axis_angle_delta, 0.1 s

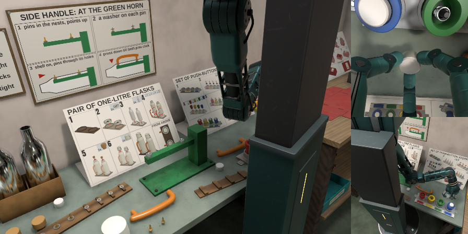R 121 -436 830, 0 -1 -100, 61 80 -1, 24, tips 0 -19 152, 17 10 152, -19 11 152. Base. Camera -327 627 1391, 63 -64 -44, -73 -68 -5

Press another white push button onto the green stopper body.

position: -2.8 2.4 2.7; rotation: 0.97 0.23 0.05 0.4; gripper: 1.0; thumb: 0.0 2.4 -1.4; index: -2.9 -1.7 -2.0; middle: 3.0 -1.7 -2.0
base: 0.0 0.0 0.0
